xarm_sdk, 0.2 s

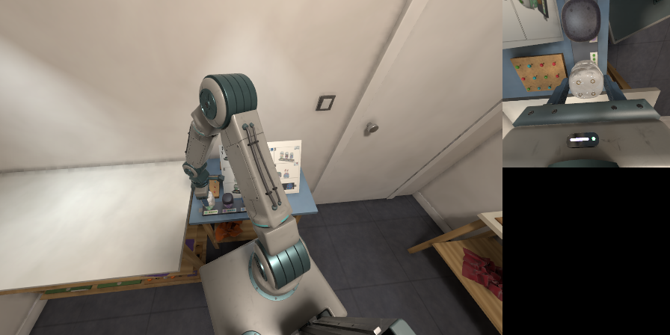R 461 118 124, -1 0 -100, -94 35 0, 65. Camera -6 115 817, 59 -29 -75, -44 -90 0
arm.set_servo_cartesian([461.4, 117.8, 124.2, 179.7, -0.1, -110.7])
arm.set_gripper_position(503)

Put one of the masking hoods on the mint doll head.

arm.set_servo_cartesian([461.1, 117.8, 108.1, 179.8, -0.1, -110.7])
arm.set_gripper_position(492)
